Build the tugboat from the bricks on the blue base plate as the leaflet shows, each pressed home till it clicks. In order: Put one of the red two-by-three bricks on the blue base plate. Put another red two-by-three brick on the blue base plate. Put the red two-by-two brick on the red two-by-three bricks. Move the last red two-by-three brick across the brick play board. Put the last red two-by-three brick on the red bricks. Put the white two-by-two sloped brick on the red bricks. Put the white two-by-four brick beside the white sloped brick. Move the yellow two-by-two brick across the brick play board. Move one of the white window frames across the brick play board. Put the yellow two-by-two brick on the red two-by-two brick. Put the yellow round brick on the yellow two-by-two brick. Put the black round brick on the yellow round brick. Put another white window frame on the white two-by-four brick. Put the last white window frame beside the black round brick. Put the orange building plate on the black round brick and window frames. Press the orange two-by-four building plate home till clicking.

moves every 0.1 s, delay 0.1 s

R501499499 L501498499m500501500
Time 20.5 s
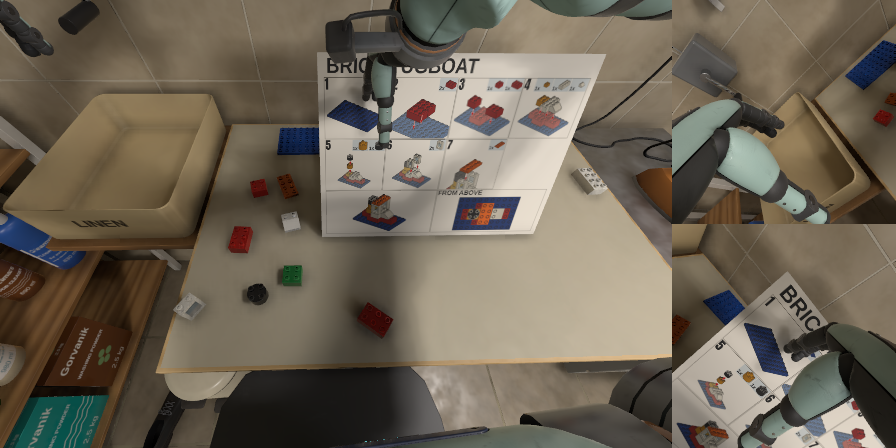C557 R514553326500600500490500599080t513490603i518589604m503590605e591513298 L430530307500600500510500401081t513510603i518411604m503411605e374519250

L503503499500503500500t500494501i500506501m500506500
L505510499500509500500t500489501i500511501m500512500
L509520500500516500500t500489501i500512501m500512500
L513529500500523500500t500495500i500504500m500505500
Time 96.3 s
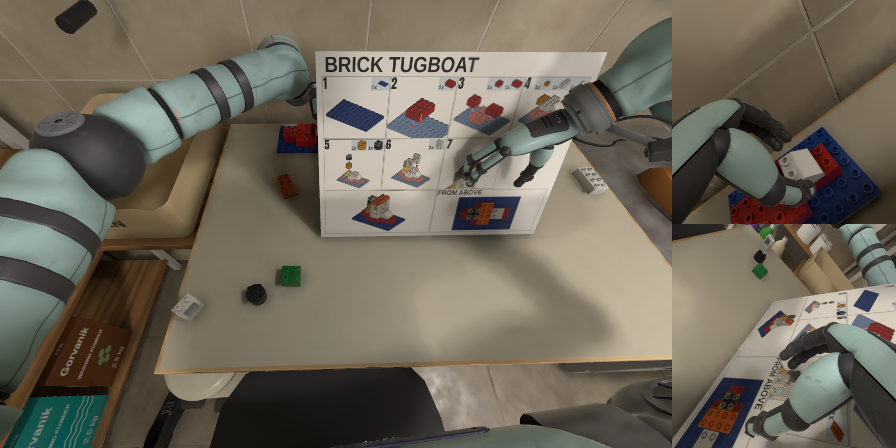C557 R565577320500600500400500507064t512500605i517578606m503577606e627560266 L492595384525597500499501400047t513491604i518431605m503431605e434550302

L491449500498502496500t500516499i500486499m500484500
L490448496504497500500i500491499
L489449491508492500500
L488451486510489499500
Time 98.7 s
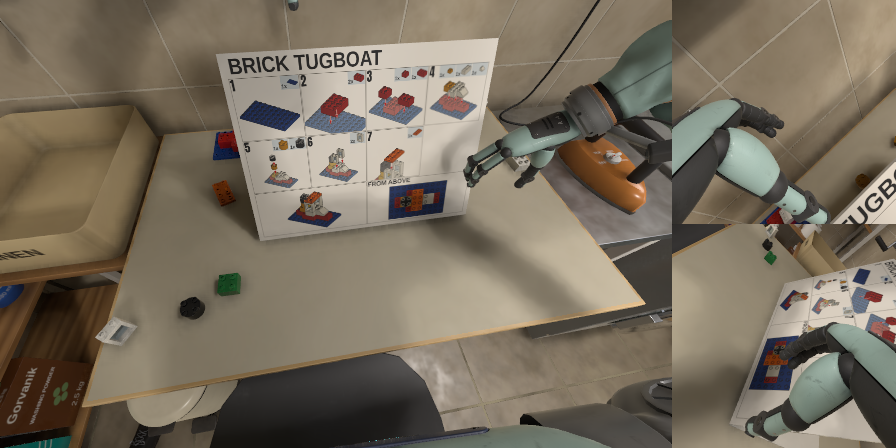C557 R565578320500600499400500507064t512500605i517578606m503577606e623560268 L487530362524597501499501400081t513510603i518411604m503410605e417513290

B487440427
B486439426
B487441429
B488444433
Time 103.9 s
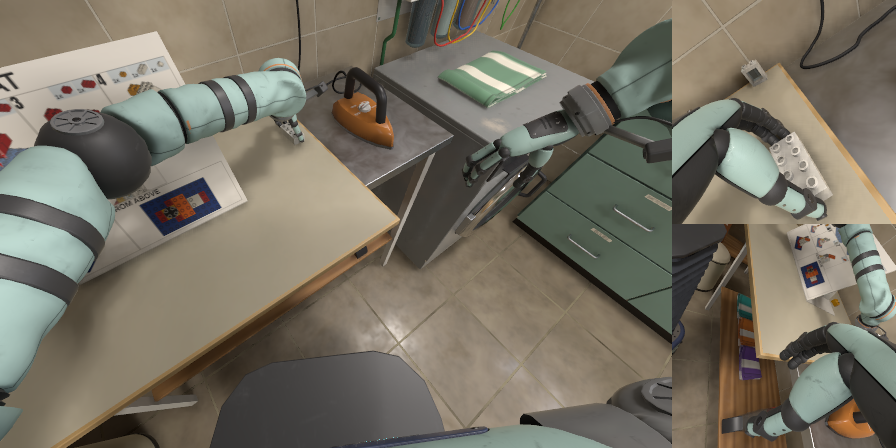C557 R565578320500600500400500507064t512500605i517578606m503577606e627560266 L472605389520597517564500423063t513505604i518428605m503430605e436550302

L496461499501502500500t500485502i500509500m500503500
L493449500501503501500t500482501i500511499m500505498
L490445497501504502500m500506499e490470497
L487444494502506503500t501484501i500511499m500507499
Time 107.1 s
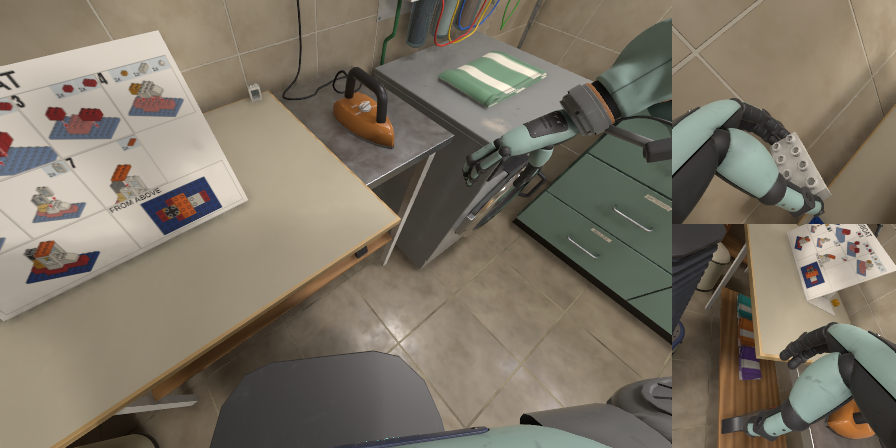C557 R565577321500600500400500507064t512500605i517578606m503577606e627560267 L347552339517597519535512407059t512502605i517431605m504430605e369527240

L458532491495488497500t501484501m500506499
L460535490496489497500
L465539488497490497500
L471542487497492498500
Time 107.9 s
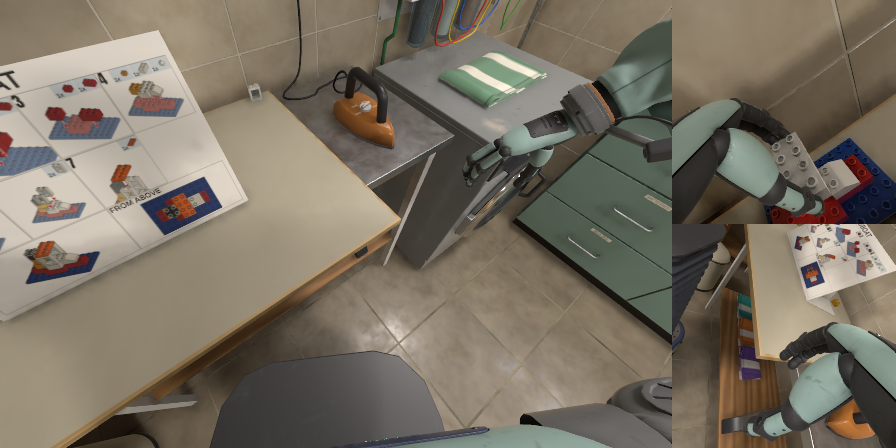C557 R565577321500600500400500507064t512500605i517578606m503577606e628560267 L321588329521596515558500419059t512502605i517431605m503430605e367539243

L502512494
hold
hold
hold
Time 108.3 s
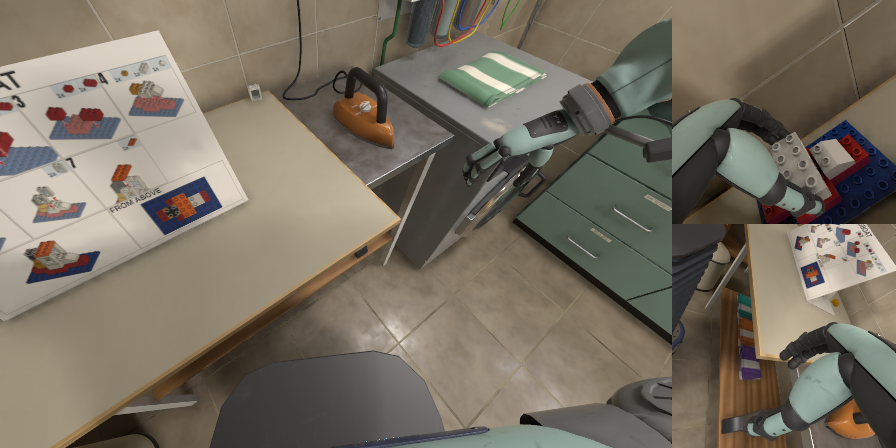C557 R565577321500600500400500507064t512500605i517578606m503577606e628560267 L321593327521596516558500419059t512502605i517431605m503430605e367540241

hold
Lt502484501
hold
L502497499
hold
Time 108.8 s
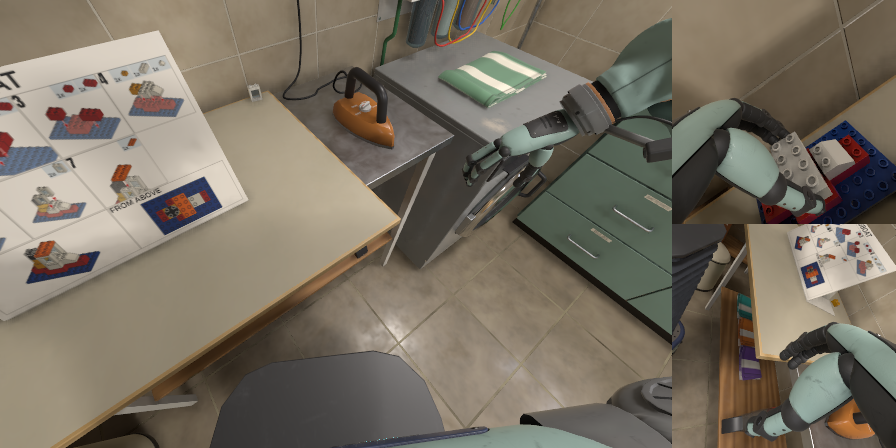C557 R565577321500600500400500507064t512500605i517578606m503577606e628560267 L321593327521596516558500419059t513502605i517431605m503430605e367540241

L502498499
hold
hold
L498500500503500498500
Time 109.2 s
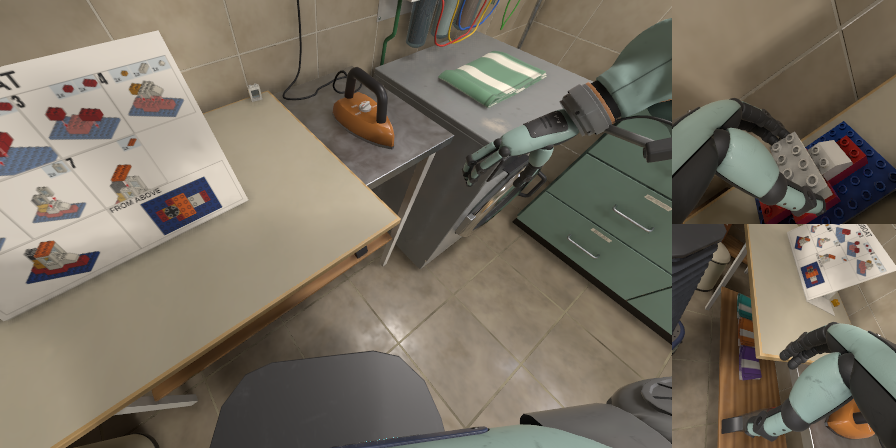C557 R565577321500600500400500507064t512500605i517578606m503577606e628560267 L322593327521596516558500419059t513502605i517431605m503430605e367540241

L495503501505499497500
L496506500504499498500
L499508499
L501508499t499484501i500510499
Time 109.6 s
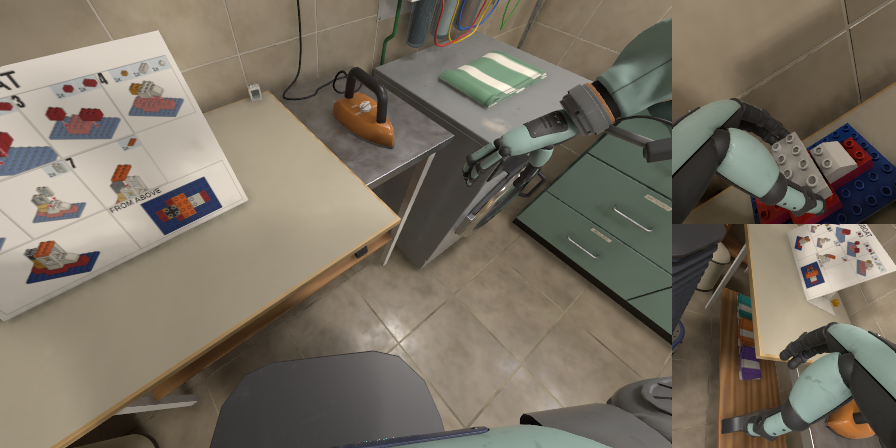C557 R565577321500600500400500507064t512500605i517578606m503577606e628560267 L320595327524595521559502419059t513502605i517431605m503430605e367543241

L502506499
L503503500
L502501500
L501501500
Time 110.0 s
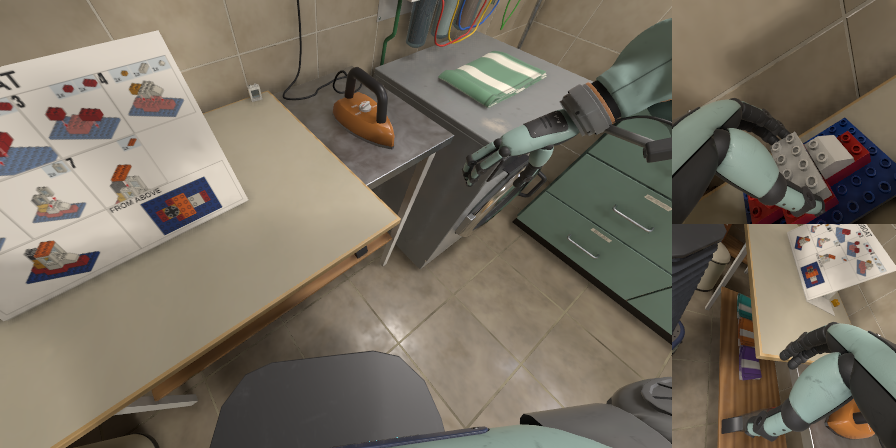C557 R565577321500600500400500507064t512500605i517578606m503577606e628560267 L321598328524595521559503419059t512502605i518431605m503430605e366544242

L501501499
L501501499
L501501499
hold
hold
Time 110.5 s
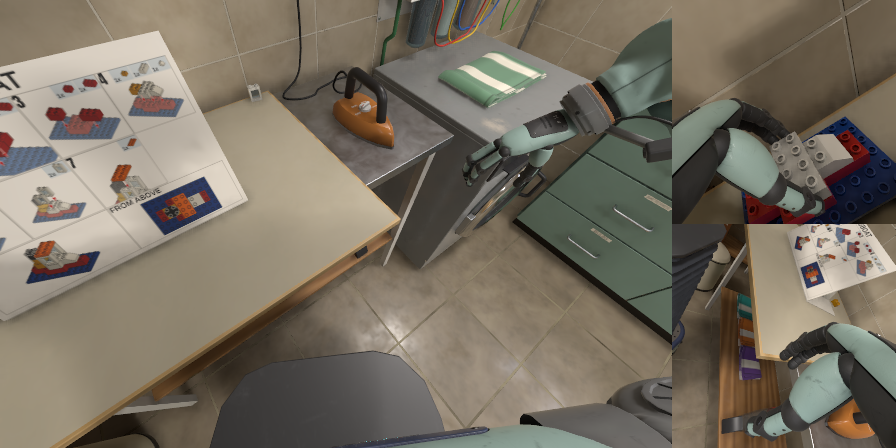C557 R565578321500600500400500507064t512500605i517578606m503577606e627560267 L321599328524595521559503419059t512502605i518431605m504430605e366545242

L501502499t501474500i500516498m500509498
L501504499t502467498i499521497m500511498
L501507499t502466497
L501509500t502466497i499521496m500512498
L502512500i499522496
L502514500e501502502
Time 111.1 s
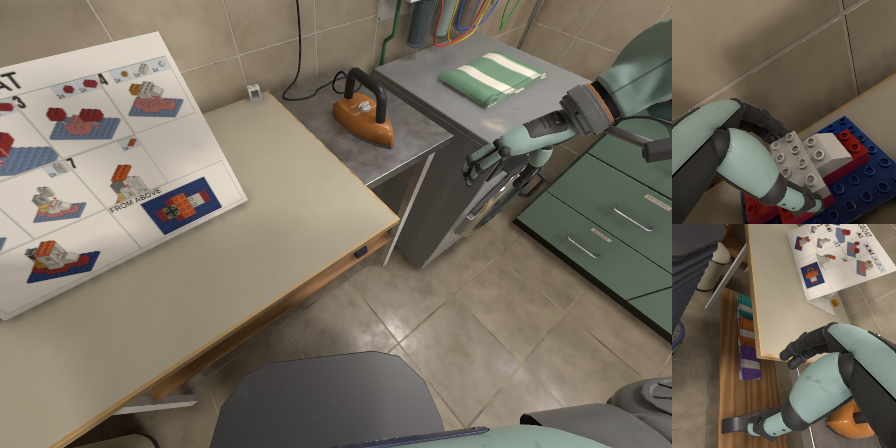C557 R565578321500600500400500507064t512500605i517578606m503577606e627560267 L320599328524595521559503420058t513500605i518431605m504430605e366546243

hold
hold
hold
hold
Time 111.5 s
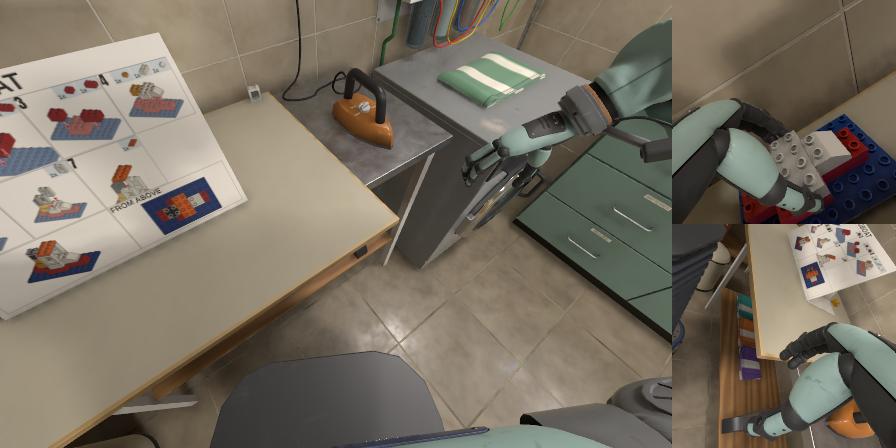C557 R565578321499600500400499507064t512500605i517578606m503577606e627560268 L320600328524595521559503420058t513500605i518430605m503430605e366545244

L501505500t501483500i500511499m500506499
L501499499500500500500t500499500i500500501m500501500
L501499499t500501500i500499500m500499500
L501499499t500501500i500498500m500498500
Lt500501501i500498500m500498500
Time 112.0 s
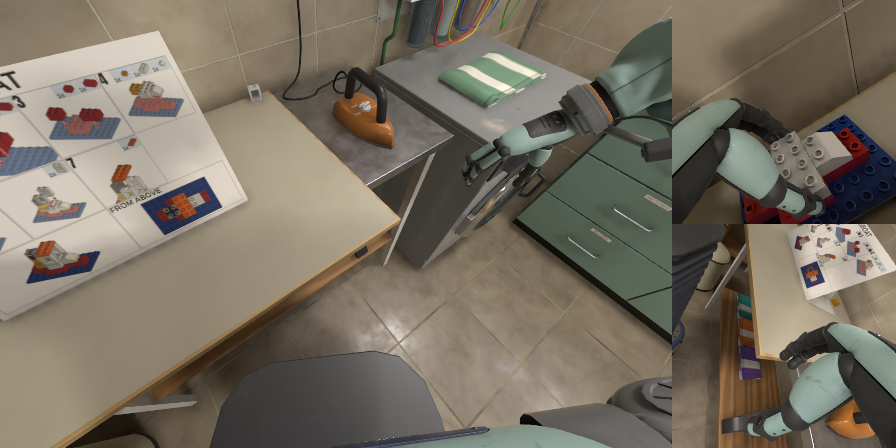C557 R565578321500600500400500507064t512500605i517578606m503577606e628560267 L321600328524595521559503420061t513503604i518429606m503429605e367544242

Lt500501501i500497500m500497500
L501497499t500505499i500491500m500491500
L501496499i500490500m500491500
L501496499m500493500
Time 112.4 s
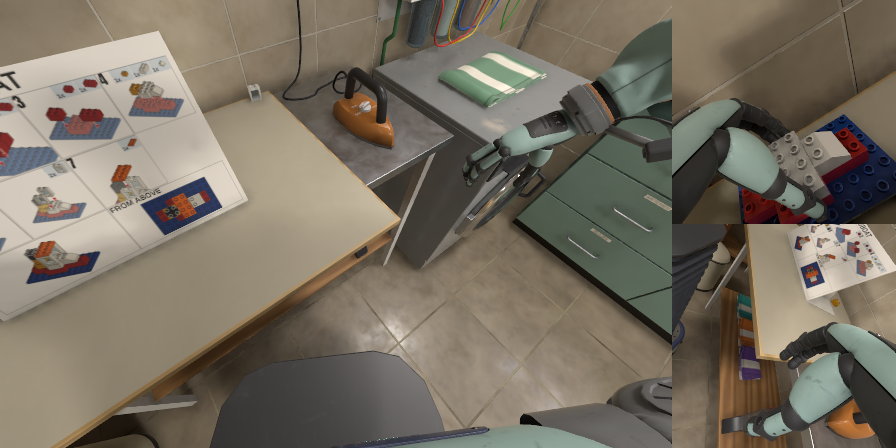C557 R565578321500600500400500507064t512500605i517578606m503577606e628560267 L321600328524595521559503420066t512505605i518427606m503426605e366544242

Lt500501500
L500497499t500498501
Lt500496501
L501498499
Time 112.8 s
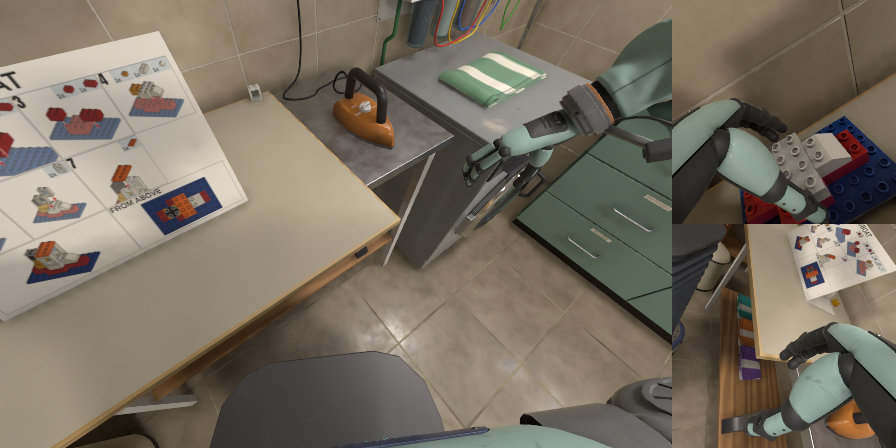C557 R565578321500600500400500507064t512500605i517578606m503577606e628560267 L321599328524595521559503420078t512508604i518417606m503418605e366544242

hold
R501498499t500502500i500499500m500497500 L501497499t500499500
R501492499i501500500m500499500 L501488499500501500500
R501485499t501507500i500497500m500498499 L501476499500503500500
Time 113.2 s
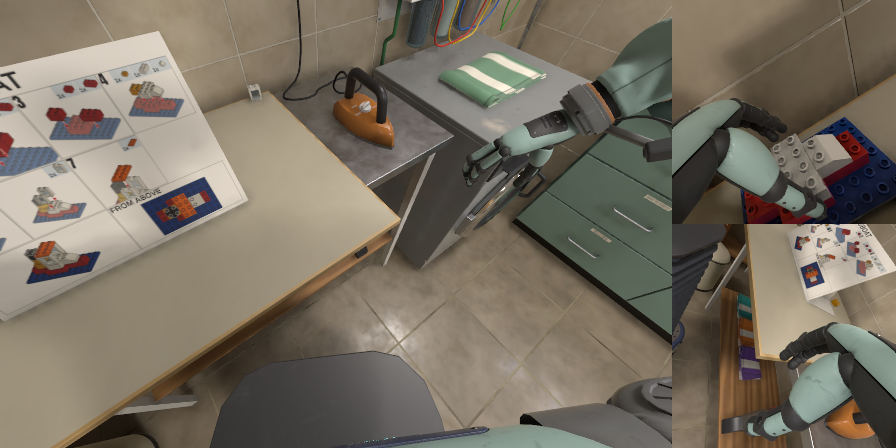C557 R565577321500600500400500507063t512501605i517577606m503576606e628560267 L321599328524595521559503419074t512504605i518417606m503418605e367544242

R501482499t500503500m500499500 L500461499499509499500
R501483499t500505500m500498500 L501450500499515499500
R501489499t500499500m500499500 L505445500499517500500
L511446500499516500500
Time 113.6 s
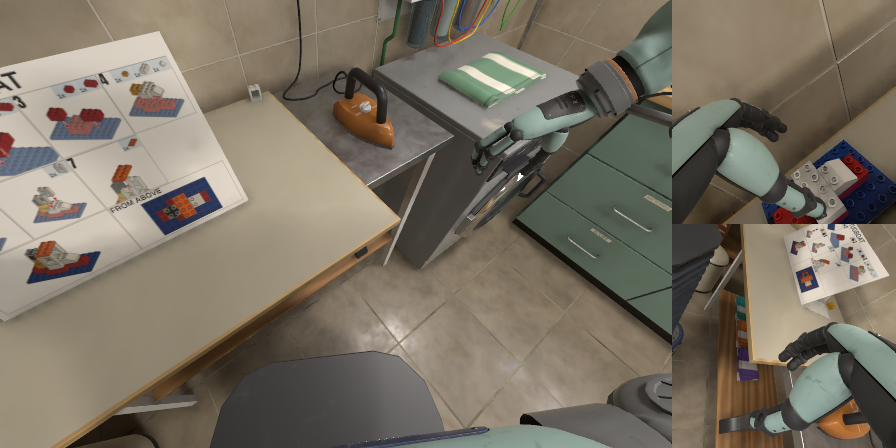C557 R565571321500600500400500507057t513505605i517575606m503575605e627556268 L321584328527595517548502412074t512504605i518417606m503418605e367541245

L519448499500513502500
L527452497500510505500
L533455495500508507500
L538458495501508509500
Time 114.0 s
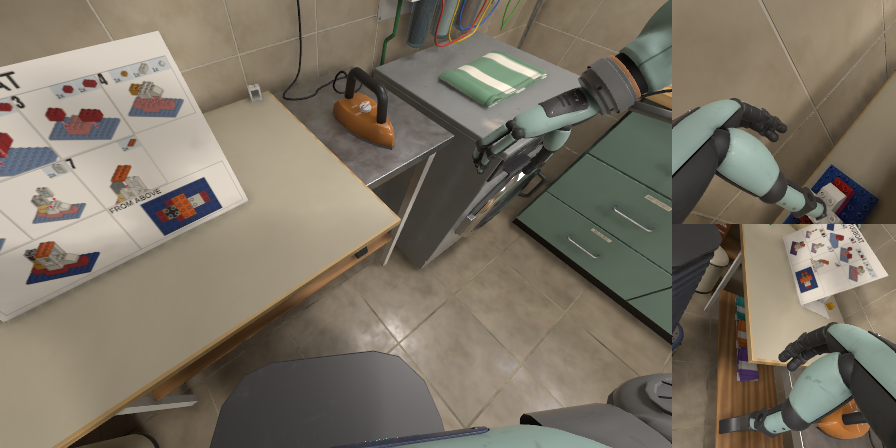C557 R565570321500600500400500507057t513505605i517575606m503574605e627556268 L328561328526596511530503404074t512504605i518417606m503418605e369534245

L542461495501509511500
L544464495500511513500
L547467494500515513500
L548470494500518512500
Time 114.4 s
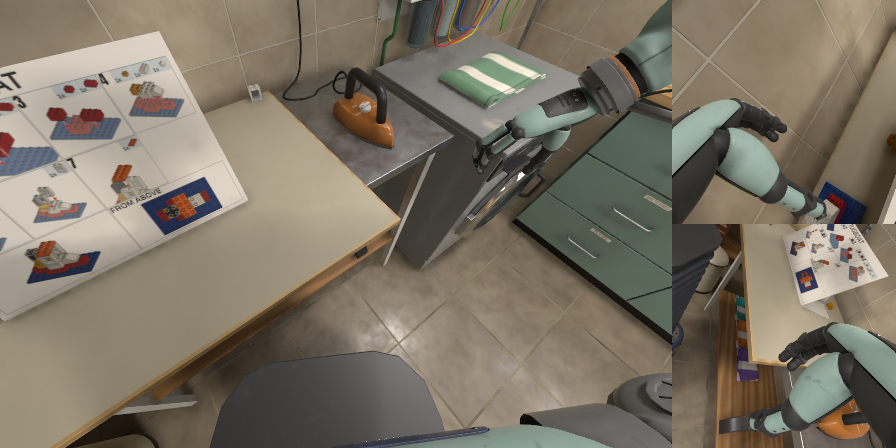C557 R565570321500600500400500507057t513504605i517575606m503574605e627556269 L348543326508599509512508401074t512504605i518417606m503418605e369526235

L549473493501521511500
L551476492502524510500
L552480491502524507500
L552485491500522505500
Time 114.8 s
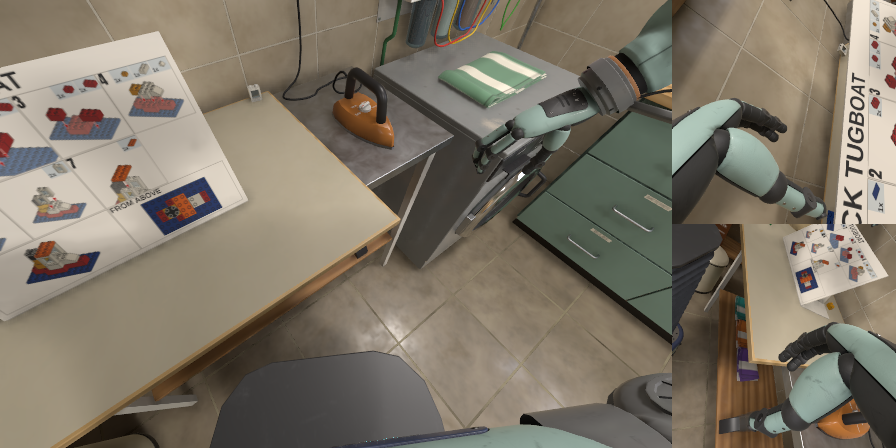C557 R565570321500600500400500507057t513504605i517575606m503574605e627556268 L369532323493599511478509403074t512504605i518417606m503418605e369523231

L553490489498515502500
R500499499 L554494487497508500500
L551502483496504499500
L548510479495502498500
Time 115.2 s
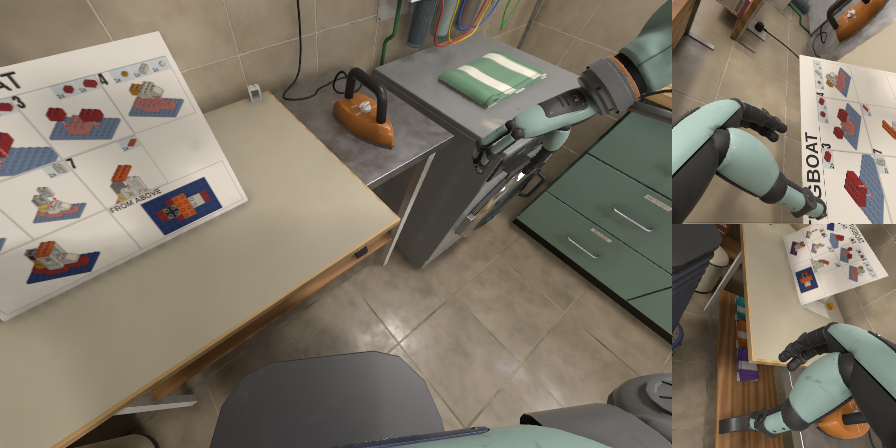C557 R565570321500600500400500507057t513504605i517575606m503574605e627556268 L392528318491599510460505409074t512504605i518417606m503418605e369522231

L542520475495500497500
L537528474495500496500
L532536479495500495500
L526540486496500494500
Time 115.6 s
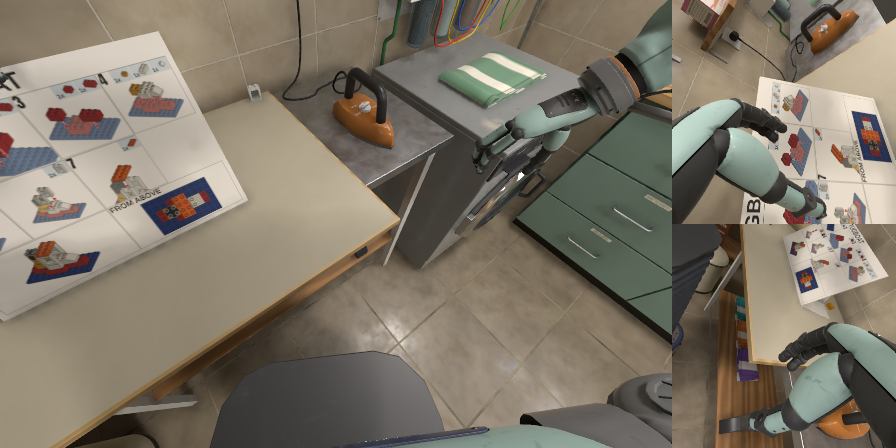C557 R565570321500600500400500507057t513504605i517575606m503574605e627556269 L409538307494600503460500409074t512504605i518417606m503418605e370520225

L516536493498500495500
L507526498499500496500
L503514500
hold
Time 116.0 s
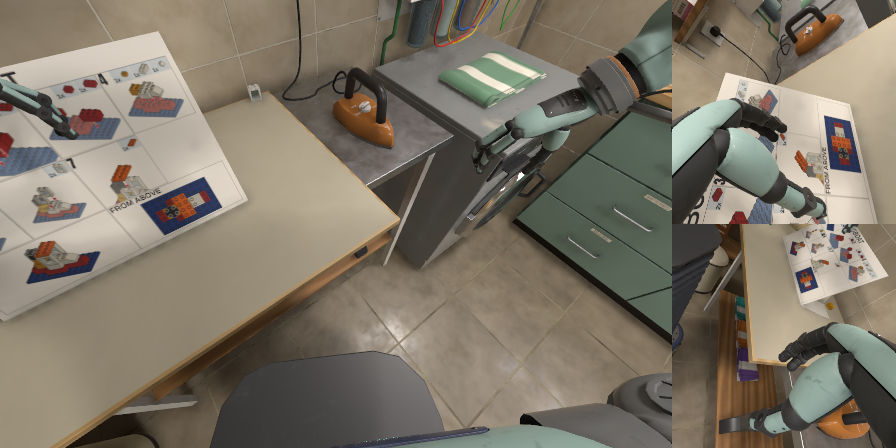C557 R565570321500600500400500507057t513504605i517575606m503574605e627556269 L415552305500600500460500408074t512504605i518417606m503418605e370520220

hold
hold
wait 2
L499500499
hold
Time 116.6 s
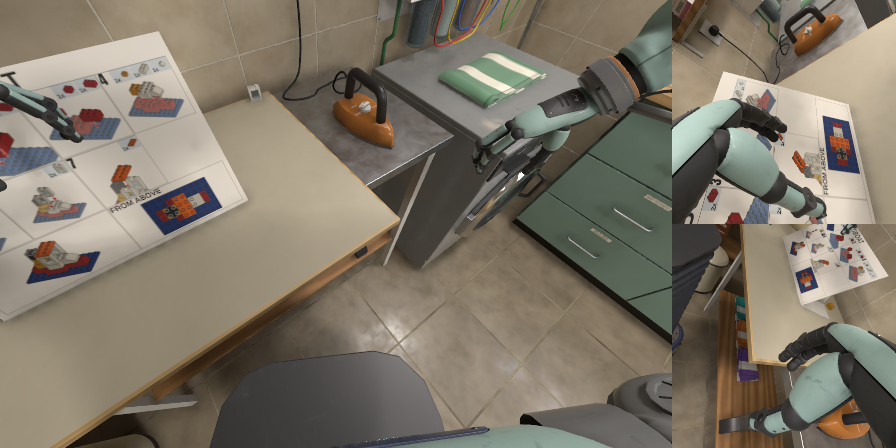C557 R565570321500600500400500507057t513504605i517575606m503574605e627556269 L415553305500600500460500408074t512504605i518417606m503418605e370520220

hold
hold
B500499501
B500498506
B499496514
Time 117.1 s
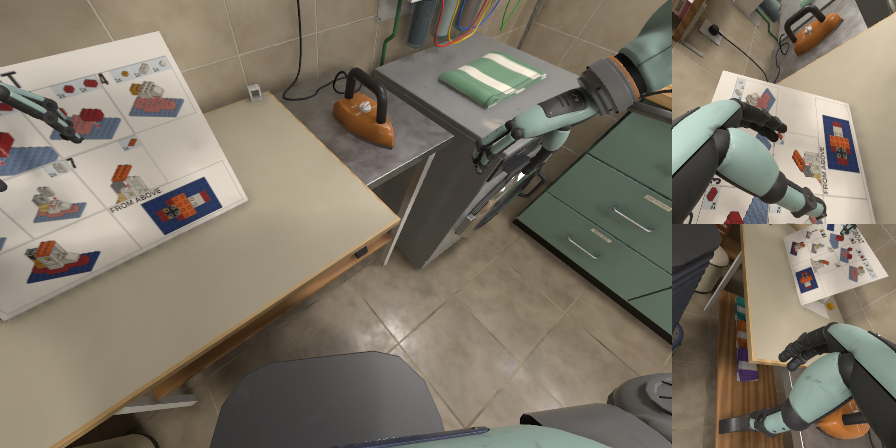C557 R565570321500600500400500507057t513504605i517575606m503574605e627556268 L415553305500600500460500408074t512504605i518417606m503418605e370520221

B499494521
B498491527
B498489534
B498488541
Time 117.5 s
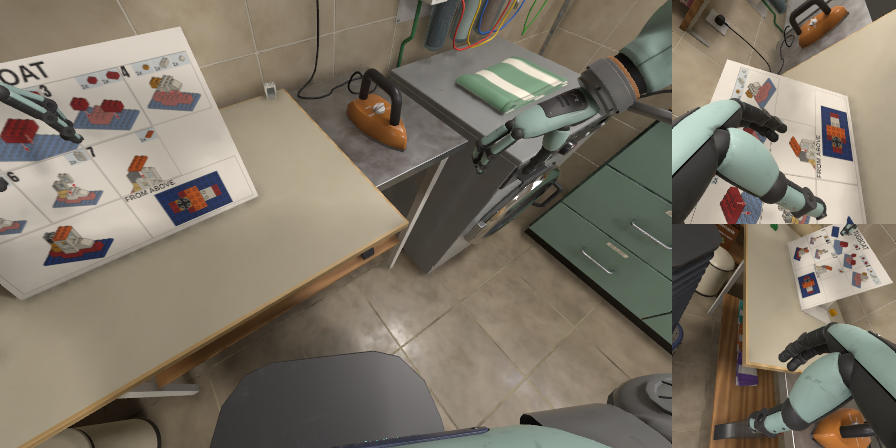C557 R565570321500600500400500507057t513504605i517575606m503574605e628556267 L415553305500600500460500408074t512504605i518417606m503418605e370520222

B498486547
B498484552
B498482557
B497481563
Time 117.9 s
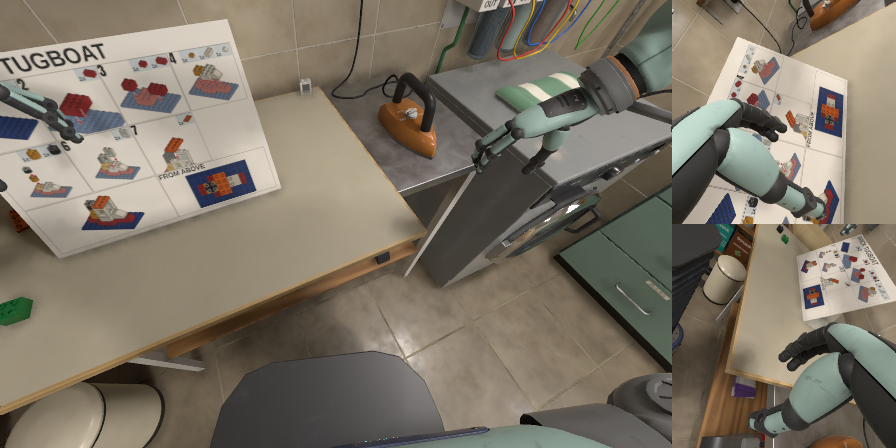C557 R565570321500600500400500507057t513504605i517575606m503574605e627556266 L415553305500600500460500408074t512504605i518417606m503418605e370520223

B497479568
B497478571
B497477574
B497476577
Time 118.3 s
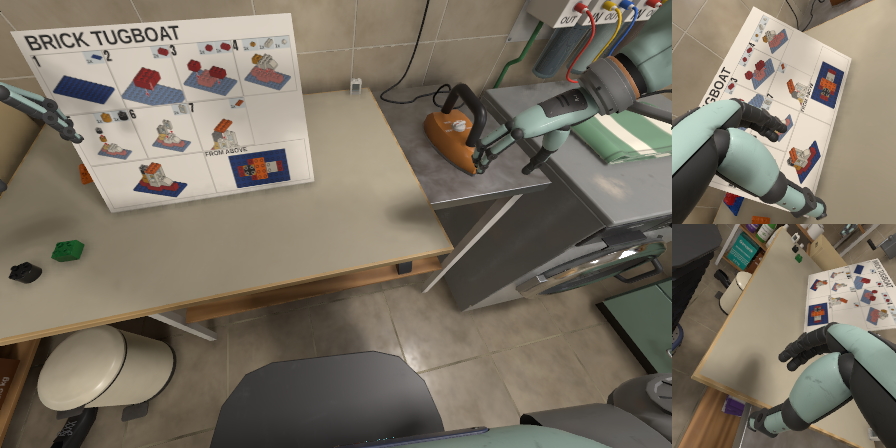C557 R565570321500600500400500507057t513504605i517575606m503574605e627556265 L415553305500600500460500408074t512504605i518417606m503418605e369520224

B497476579
B497475581
B497475582
B497474583
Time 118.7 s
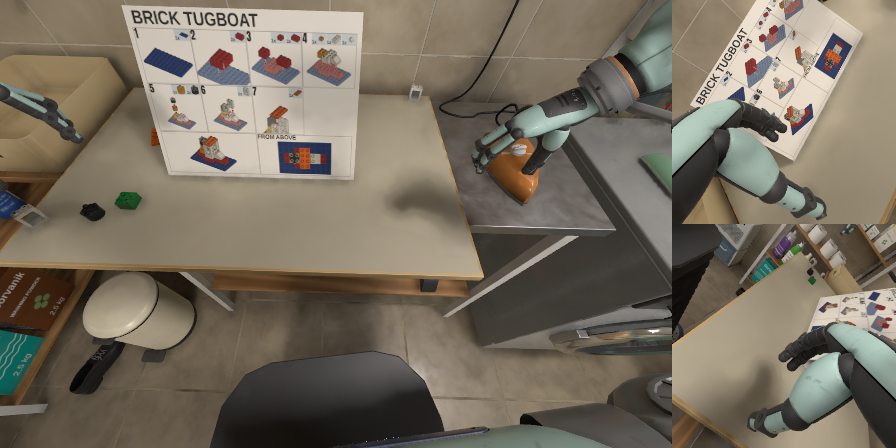C557 R565570321500600500400500507057t513504605i517575606m503574605e627556265 L415553305500600500460500408074t512504605i518417606m503418605e369520225

B497474583
B497475581
B497476580
B497476578
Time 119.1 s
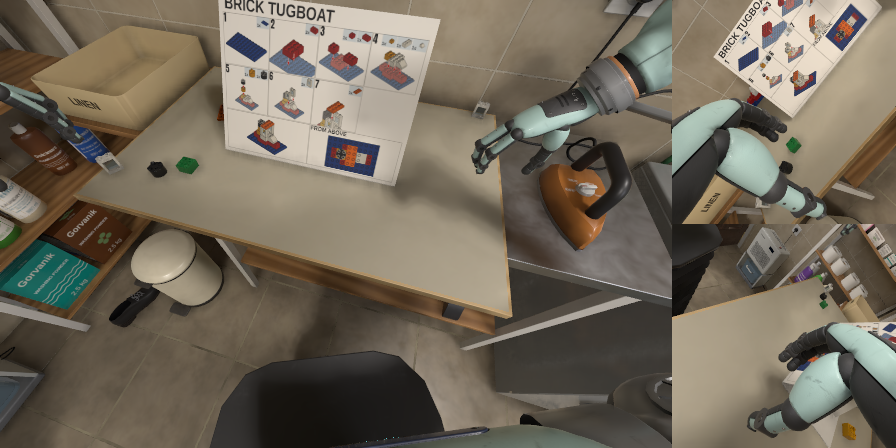C557 R565570321500600500400500507057t513504605i517575606m503574605e627556265 L415553305500600500460500408074t512504605i518417606m503418605e369520225

B497477575
B497478571
B498479568
B498480564
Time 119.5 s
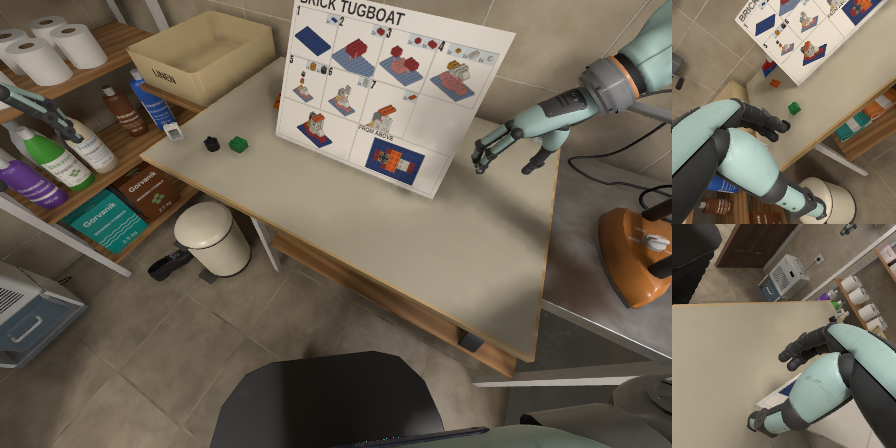C557 R565570321500600500400500507057t513504605i517575606m503574605e627556266 L415553305500600500460500408074t512504605i518417606m503418605e369520224

B497482559
B497484554
B498485548
B498487542
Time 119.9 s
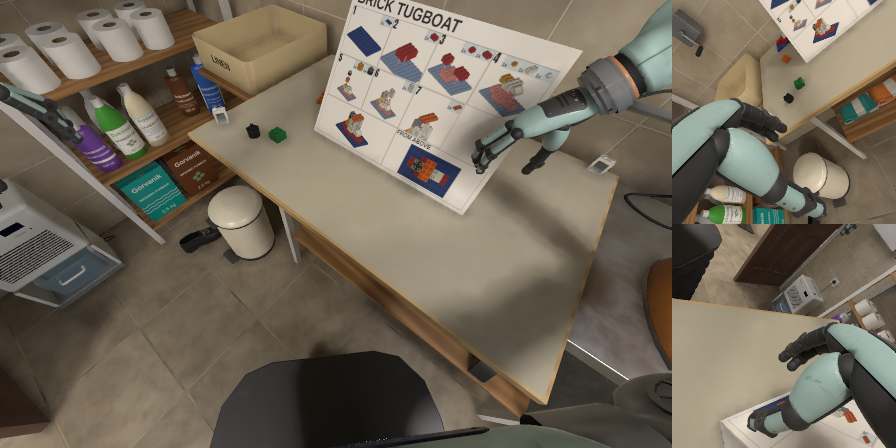C557 R565570321500600500400500507057t513504605i517575606m503574605e627556266 L415553305500600500460500408074t512504605i518417606m503418605e369520223

B498489536
B499491530
B499493523
B499495515
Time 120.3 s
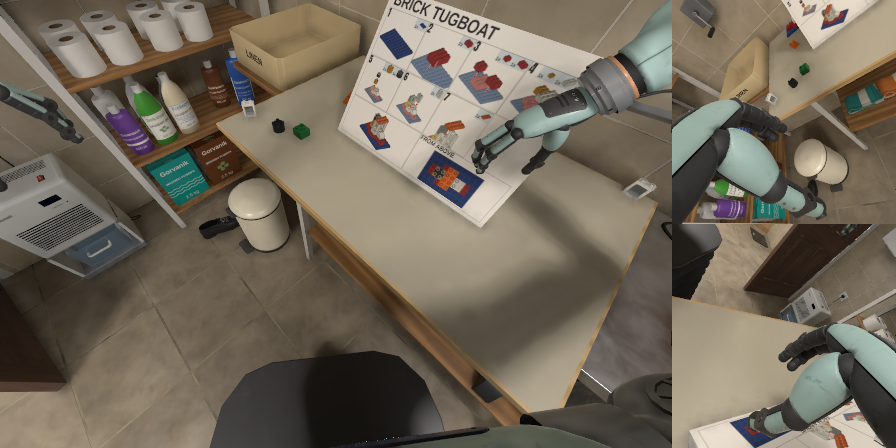C557 R565570321500600500400500507057t513504605i517575606m503574605e627556268 L415553305500600500460500408074t512504605i518417606m503418605e370520222

B499497508
hold
hold
hold
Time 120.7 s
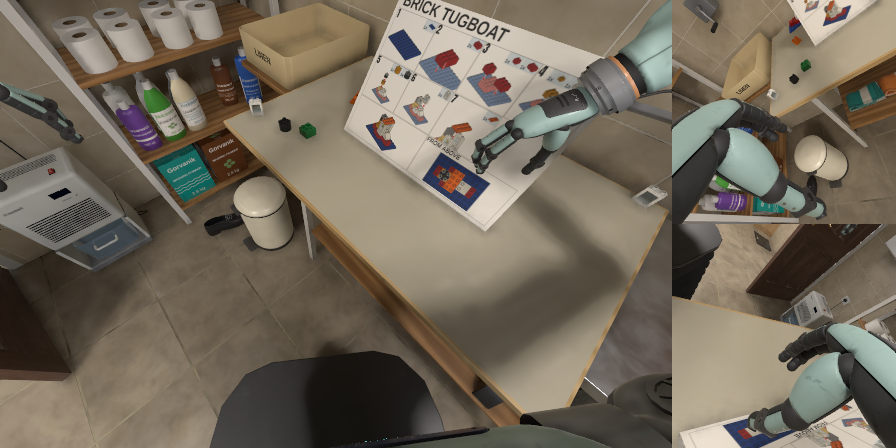C557 R565570321500600500400500507057t513504605i517575606m503574605e627556269 L415553305500600500460500408074t512504605i518417606m503418605e370520220

hold
hold
hold
R508492497
R518488494499501499500
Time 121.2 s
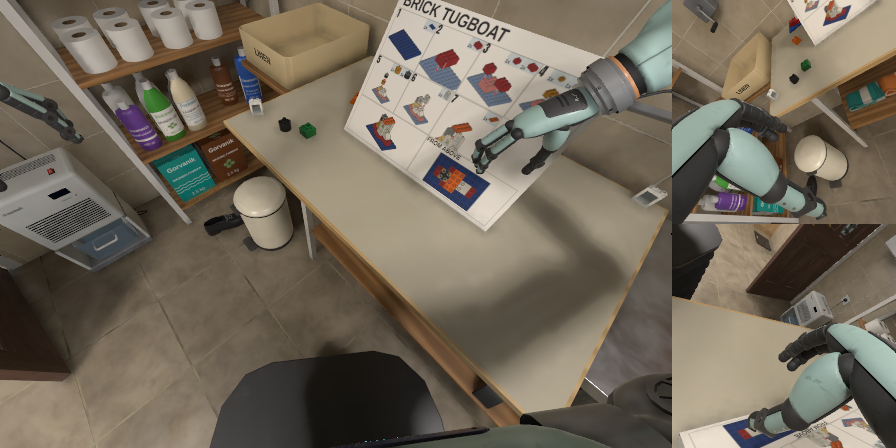C557 R565570321500600500400500507057t513504605i517575606m503574605e627556269 L415553305500600500460500408074t512504605i518417606m503418605e370520220

R530496487497502498500
R538507480495504497500
R537521476492506495500e510500467
R533532475490508493500e507508472
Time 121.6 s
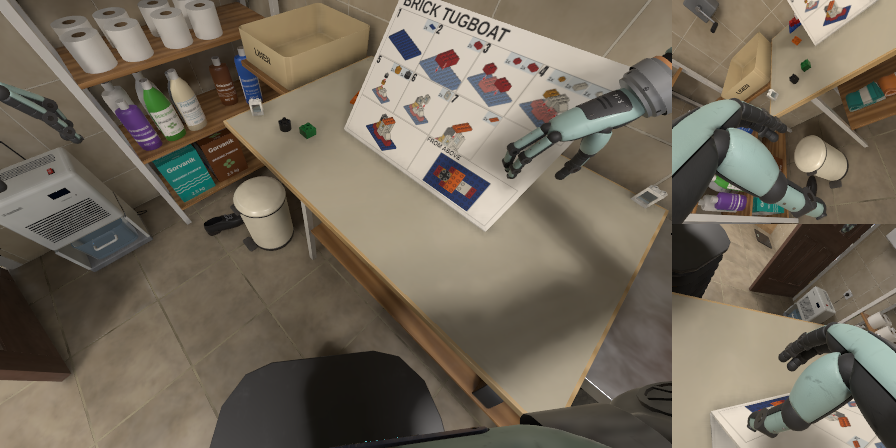C557 R577569316502600496401502510057t513504605i517575606m503574605e631551258 L415553305500600500460500408074t512504605i518417606m503418605e371520220

R530537476489510493500
R529539479488513494500
R533537488489514494500
R537534499490513495500
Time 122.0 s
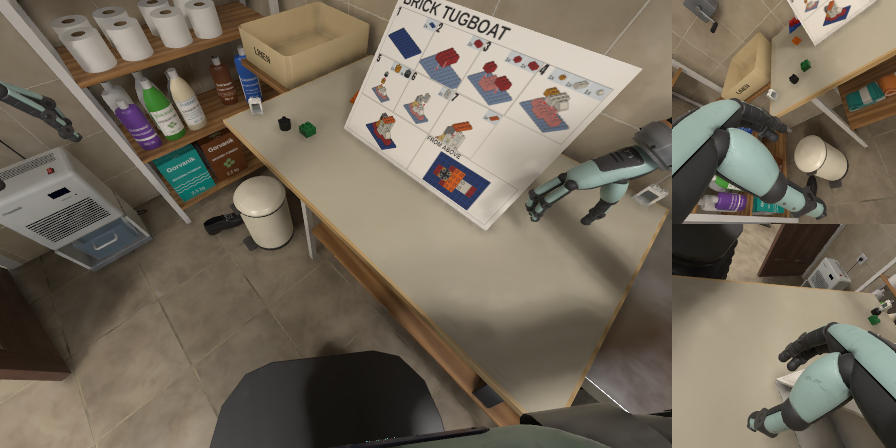C557 R591585306508597479404513524057t513504605i517575606m503574605e634556245 L415552305500600500460500408074t512504605i518417606m503418605e370520220

R538525515493512497500
R537516531496511498500
R532506541500508499500
R527498546503506499500e491502537
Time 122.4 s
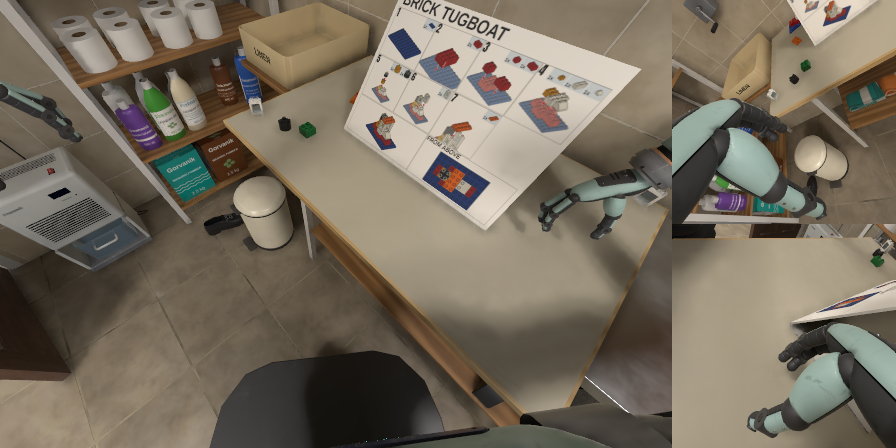C557 R607597312506594466411521540057t513504605i517575606m503574605e633555248 L415552305500600500460500408074t512504605i518417606m503418605e370520221

R522493548507505500500e489506538
R518491549510504500500e486508539
R513491550512502500500e483508539
R507490551514500501500
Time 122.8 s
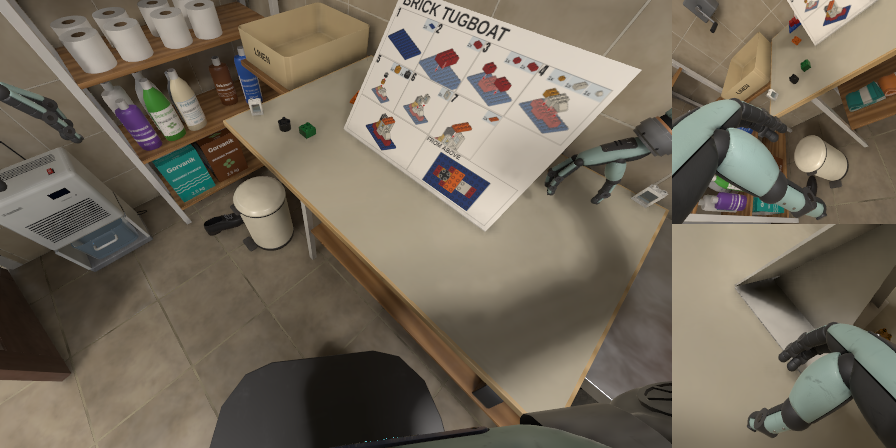C557 R618596332503596473414516548057t513504605i517575606m503574605e629558264 L415553305500600500460500408074t512504605i518417606m503418605e370520220

R496491551514497501500
R484492550513495501500
R474494546511495501500
R469497541509495501500
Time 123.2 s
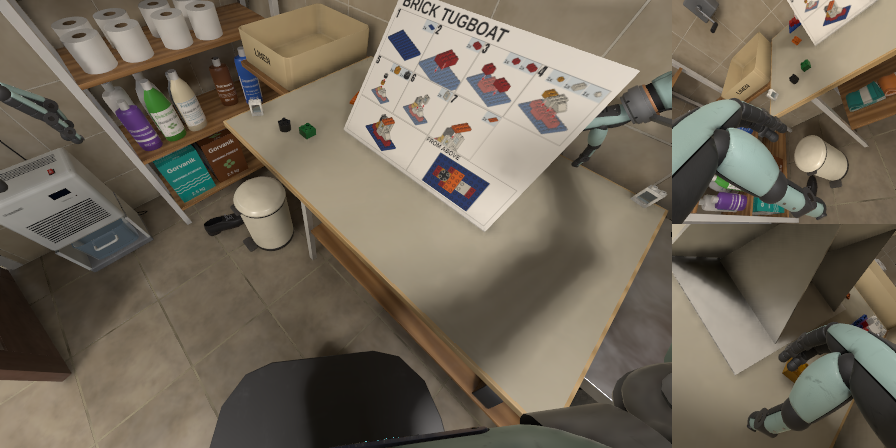C557 R618594353501599489412506548057t513504605i517575606m503574605e619559282 L415553305500600500460500408074t512504605i518417606m503418605e370520220

R474504530506497500500
R483509518
R492506508
R497501502501499500500
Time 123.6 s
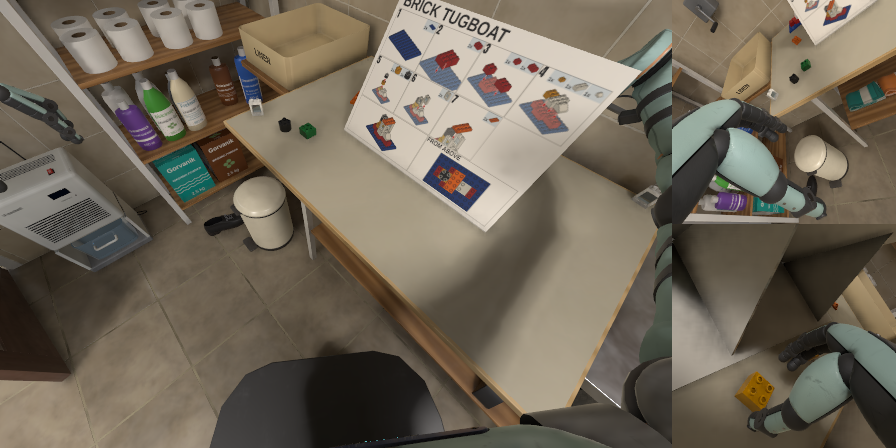C557 R607595368500600499410500543057t513504605i517575606m503574605e609559293 L415553305500600500460500408074t512504605i518417606m503418605e371520220

hold
hold
hold
hold
hold
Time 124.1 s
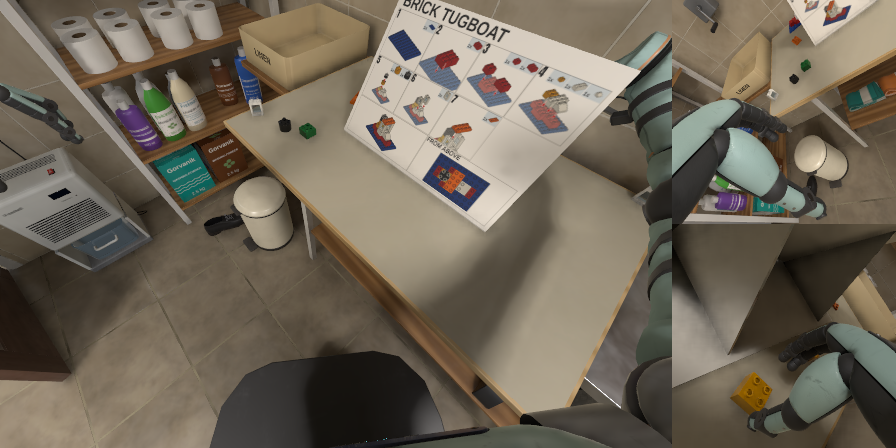C557 R606596370500600500410500543057t513504605i517575606m503574605e608559294 L415553305500600500460500408074t512504605i518417606m503418605e370520220

R499497498
hold
hold
hold
R499505499500501500500t500504500i500497500m500495500
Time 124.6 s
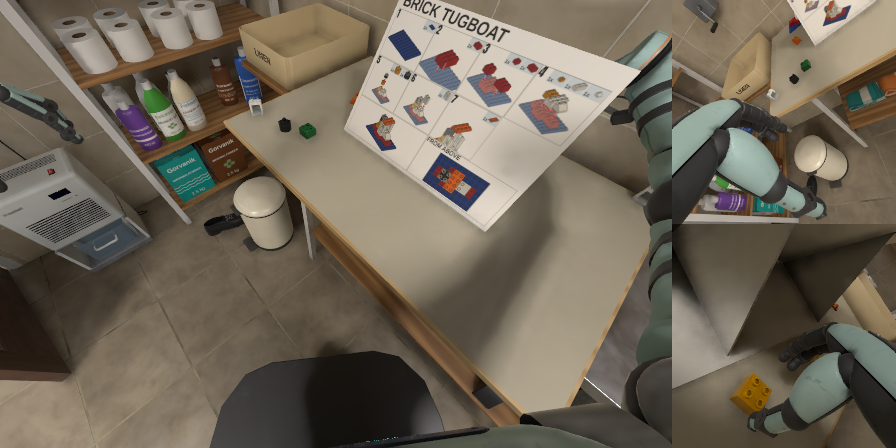C557 R606596370500600500410500543057t513504605i517575606m503574605e608559293 L415553305500600500460500408074t512504605i518417606m503418605e370520220

R499511500
R499515499500501500500t500504500i500497500m500495500
R499516499t500504500i500497500m500495500
R500514499t500504500i500496500m500495500
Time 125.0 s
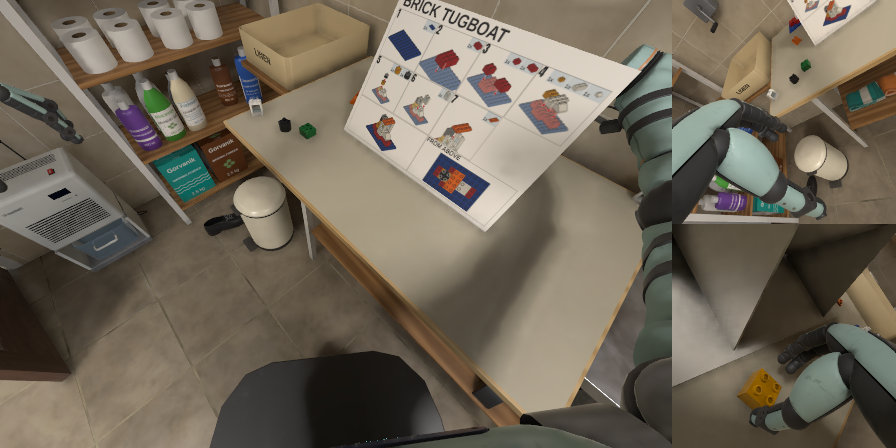C557 R606602370500600499410500544050t513508605i517572606m503569605e608561293 L415553305500600500460500408074t512504605i518417606m503418605e370520220

R500511498t500504500m500495500
R499506498t500504500i500496500m500495500
Rt500504500i500495500m500495500
Rt500504500m500495500
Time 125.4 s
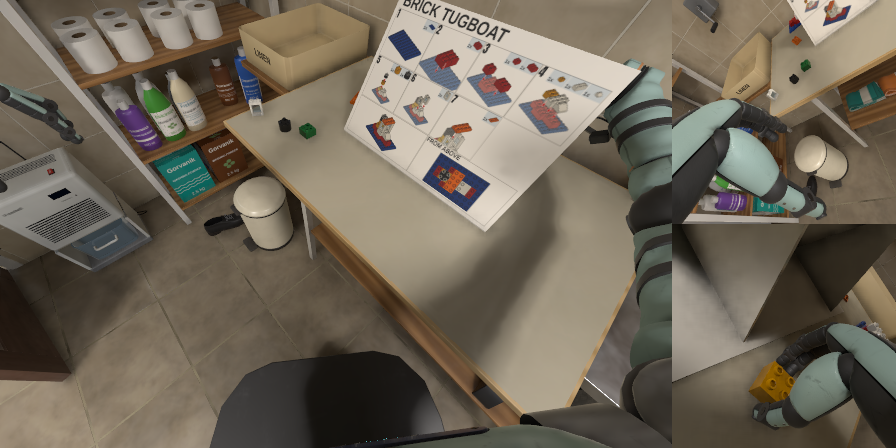C557 R606606370500600500410500544040t513512605i517567606m503563605e607564293 L415553305500600500460500408074t512504605i518417606m503418605e370520220

Rt500504500i500495500m500495500
Rt500504500i500494500m500495500
Rt500504500i500494500m500495500
R500496498t499500500i500494500m500499500
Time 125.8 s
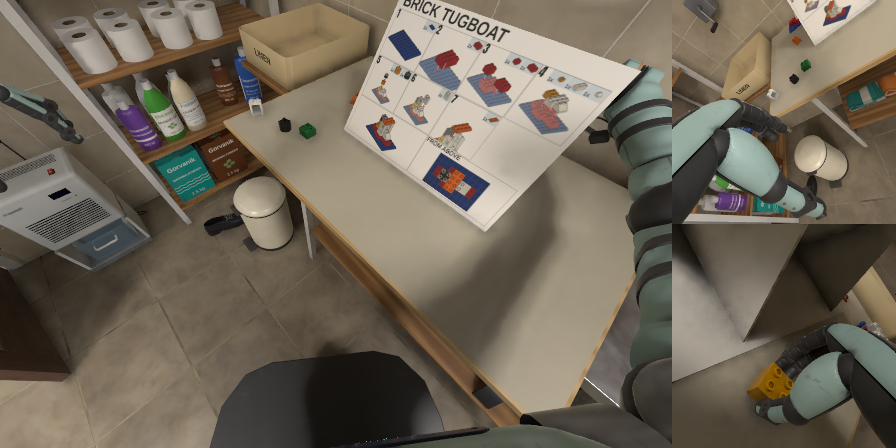C557 R606606370500600500410500544030t513516605i517561606m503558606e607564293 L415553305500600500460500408074t512504605i518417606m503418605e370520220

R502488497i500494500
R506479494
R514472482500498501500t501509499i500496499m500497499
R522468470499495502500t502516497i500493498m500495499
